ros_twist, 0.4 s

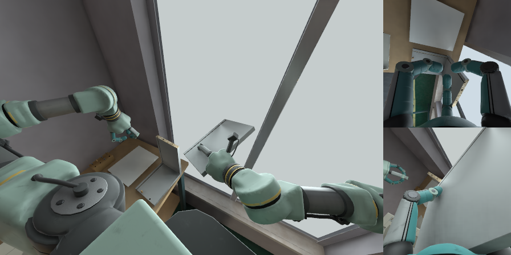R 357 216 1150, 39 82 -41, 30 -54 -79, 7, tips 0 -18 146, 3 7 141, -6 6 143. L 251 574 1094, 20 18 -96, 56 78 26, 18, tips 0 17 132, 15 -9 132, -15 -9 132. Base. Head 39 39. Camera 91 58 1511, 61 49 -63, 63 -78 0

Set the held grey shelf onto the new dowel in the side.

right_twist: {linear: {x: 0.002, y: -0.001, z: 0.000}, angular: {x: 0.00, y: 0.00, z: 0.00}}
right_gripper: {position: 0.046}
right_thumb: {thumb_x: 0.000, thumb_y: 0.004, thumb_z: -0.009}
right_index: {index_x: -0.002, index_y: 0.005, index_z: 0.028}
right_middle: {middle_x: 0.000, middle_y: 0.000, middle_z: 0.000}
left_twist: {linear: {x: 0.002, y: -0.001, z: 0.000}, angular: {x: 0.00, y: 0.00, z: 0.00}}
left_gripper: {position: 0.018}
left_thumb: {thumb_x: 0.000, thumb_y: 0.000, thumb_z: 0.000}
left_index: {index_x: 0.000, index_y: 0.000, index_z: 0.000}
left_middle: {middle_x: 0.000, middle_y: 0.000, middle_z: 0.000}
cmd_vel: {linear: {x: -0.009, y: 0.006}, angular: {z: 0.122}}
head: {pan: 0.00, tilt: 0.00}
